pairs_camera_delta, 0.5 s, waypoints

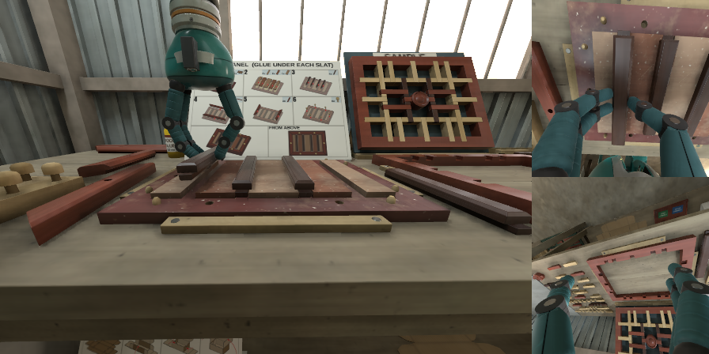R 428 -128 51, 24 83 51, -95 9 30, 126, tips 0 -75 146, 12 74 147, -12 74 147. L -89 -42 274, 0 96 29, 100 0 1, 18, tips 0 18 145, 12 -17 146, -12 -17 147. Base. Head 14 17. Camera 96, 0 -96 -30

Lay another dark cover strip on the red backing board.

R: position x=+0 y=+0 z=+0 rotation rx=+0.1 ry=-0.1 rz=+0.3 | L: position x=+0 y=+13 z=+5 rotation rx=+1.0 ry=-0.1 rz=+0.5 grip=-15 thumb thumb_x=+0 thumb_y=-13 thumb_z=-5 index index_x=+0 index_y=+9 index_z=-3 middle middle_x=+0 middle_y=+9 middle_z=-3 | base forward=+0 left=+0 turn_left=+0.0
